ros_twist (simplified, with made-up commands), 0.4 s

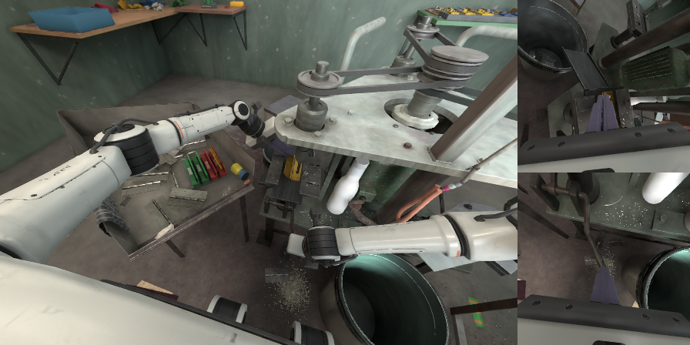R 384 -74 443, 24 0 -97, 0 -100 0, 0. L 676 42 610, 26 -66 -71, 0 -73 68, 1. Head 15 48. Camera 146 20 1079, 65 17 -74, 26 -97 0

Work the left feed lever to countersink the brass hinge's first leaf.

right_twist: {linear: {x: 0.000, y: 0.000, z: 0.000}, angular: {x: 0.00, y: 0.00, z: 0.00}}
right_gripper: {position: 0.001}
left_twist: {linear: {x: 0.027, y: 0.007, z: -0.001}, angular: {x: 0.00, y: 0.00, z: 0.00}}
left_gripper: {position: 0.000}
head: {pan: 0.00, tilt: 0.00}
